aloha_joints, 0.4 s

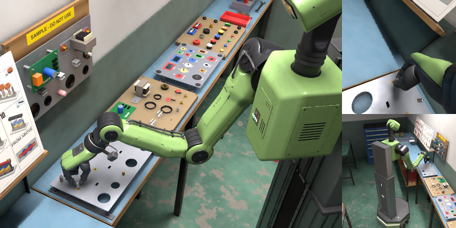R joints 21 -1 97 -81 -1, 587 -150 48, 0 -1 -100, 100 2 0, 0, tips 15 34 124, 16 55 126, 6 44 68, -10 41 59. Torso joints 721. Base. Camera 555 703 1011, -21 -75 -63, -98 21 8
[0.368, -0.009, 1.694, -1.420, -0.026, 0.00, 0.015, 0.034, 0.124, 0.016, 0.055, 0.126, 0.006, 0.044, 0.068, -0.010, 0.041, 0.059, 0.721, 0.000, 0.000, 0.000]

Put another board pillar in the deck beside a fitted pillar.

[0.365, -0.008, 1.680, -1.402, -0.025, 0.00, 0.016, 0.039, 0.123, 0.017, 0.049, 0.124, 0.006, 0.044, 0.067, -0.010, 0.041, 0.059, 0.721, 0.000, 0.000, 0.000]
